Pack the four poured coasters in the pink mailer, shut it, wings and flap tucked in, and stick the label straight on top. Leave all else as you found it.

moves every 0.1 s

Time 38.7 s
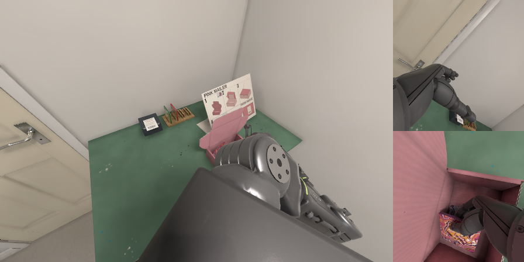C548 R543649356415551516553578533007t514528605i518549606m503547606r490545602l477543592e582601266 L378559287565503576576506435080t513510603i518411604m503411605r489410602l476412586e408600190 E442547

R510508505506500492500t500498500i500503500m500503500r500503500l500502500
R510507505506500490500t500493500i500508500m500509500r500508499l500513500
R510507505506500490500t499492499i500509499m500510499r500512500l501520500
R507504503505501492500r500509500l502518499
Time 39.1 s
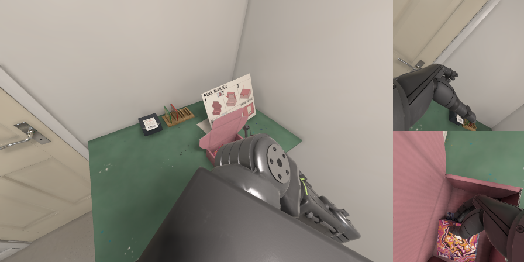C548 R546652358421558520561569538022t513522605i518557605m503556605r490556602l477559592e582601266 L378559287565503576576506435080t513510603i518411604m503411605r489410602l476412586e408600190 E442547

R504502501i499503500r500506500l501508499
Rr500503500l499500500
Rr500502500
Rl499498500
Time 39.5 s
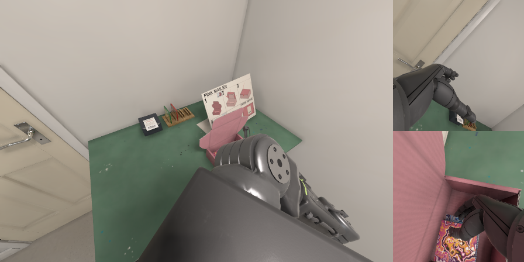C548 R547652358423560522563567539026t513520604i517559605m503559605r490560602l477562592e581602265 L378559287565503576576506435080t513510603i518411604m503411605r489410602l476412586e408600190 E442547

Rl500499500
R503495500499500501500t500497500i500503500m500503500r500502500l500502500
R507487502498500502500
R511475502498500504500
R512461501497499505500
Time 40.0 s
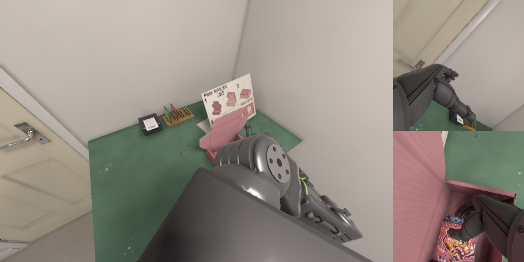C548 R549649359422559521562569538032t512517604i517561605m503561605r490562602l477563592e583600266 L378559287565503576576506435080t513510603i518411604m503411605r489410602l476412586e408600190 E442547

R511451499498499506500
R511447500501500506500
R513448503507500505500
R515451508515501504500e497501489
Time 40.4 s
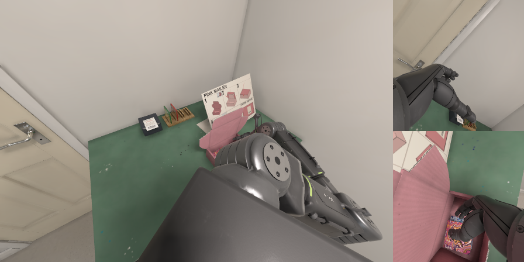C548 R552632359418554521558572538032t512517604i517562605m503562605r490562602l477564592e587594266 L378559287565503576576506435080t513510603i518411604m503411605r489410602l476412586e408600190 E442547

R517453512520501504500e490512487
R518455515523502503500
R518456516524502503500e485518493
R518456516525502503500e481523498
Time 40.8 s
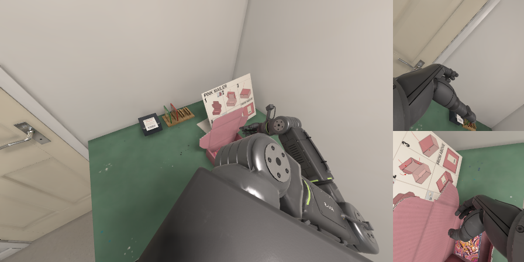C548 R558616364417545533556563554032t512517604i517562605m503562605r490562602l477564592e584597262 L378558287565503576576506435080t513510603i518411604m503411605r489410602l476412586e408600190 E442547

R517456516525502503500e482523501
R517456516525502502500e485519504
R515456516525503502500
R514456516525503502500
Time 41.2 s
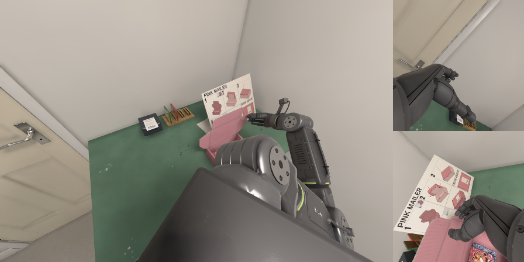C548 R563601370417532546555548568032t512517604i517562605m503562605r490562602l477564592e579603263 L378559287565503576576506435080t513510603i518411604m503411605r489410602l476412586e408600190 E442547

R509457516525503502500
R502459517524503502500
R493467519524504501500
R484478522524504501500e481521515
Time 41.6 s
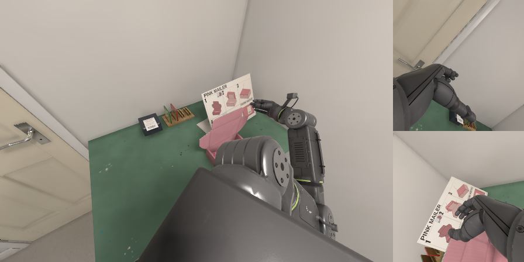C548 R564588377418516555557529577032t512517604i517562605m503562605r490562602l477564592e576608268 L378559287565503576576506435080t513510603i518411604m503411605r489410602l476412586e408600190 E442547

R477486524524505500500e476524516
R472487525524506499500
R464482523521509497500
R453476519516513495500
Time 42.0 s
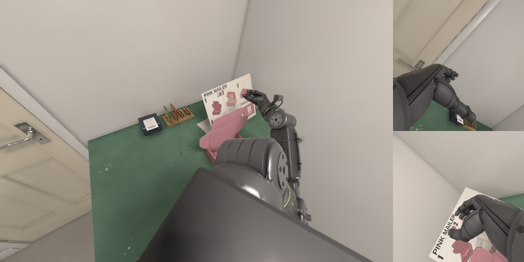C548 R555582385422502562562507578032t512517604i517562605m503562605r490562602l477564592e567616274 L378558287565503576576506435080t513510603i518411604m503411605r489410602l476412586e408600190 E442547

R443472514510517494500e425537542
R437469509505520493500
R435470505501522492500
R434471503498522492500
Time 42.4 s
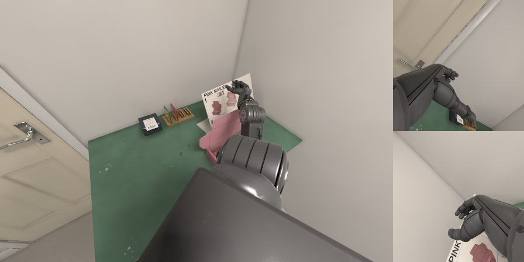C548 R536573390436502577577495564032t512517604i517562605m503562605r490562602l477564592e540627288 L378559287565503576576505435080t513510603i518411604m503411605r489410602l476412586e408600190 E442547

R434475502495522492500e402499537
R433479503493521492500e420491532
R432487505491519491500e436486525
R431495508490517491500e442483519
